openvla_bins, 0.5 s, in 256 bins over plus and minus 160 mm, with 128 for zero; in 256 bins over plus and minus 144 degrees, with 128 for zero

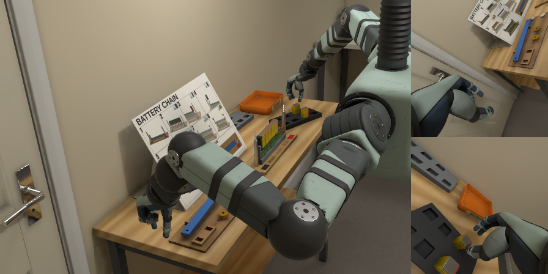R 347 -151 1973, 8 90 44, -55 -32 77, 30, tips 13 18 104, 20 60 106, 5 61 105, -8 34 55. L -96 191 1070, 7 90 43, 64 29 -71, 16, tips 13 -19 105, 13 -60 105, 5 -36 62, -9 -34 55. Base. Camera 1623, -7 -90 -43

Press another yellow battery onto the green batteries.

130 143 133 129 128 128 95 128 128 128 128 128 128 128 128 128 128 128 128 128 128 128 128 128 128 53 128 128 128 128 128 128 128 128 128 128 128 128 128 128 128
